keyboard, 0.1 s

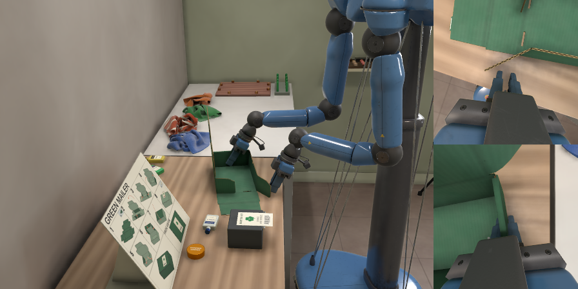R 21 846 1773, -53 85 -3, -6 0 100, 13. L 184 845 1520, -42 91 -3, -7 0 100, 16. Base. Camera 871, -2 39 92, 100 4 0

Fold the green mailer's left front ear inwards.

R> x9 L> a7 s9 x16
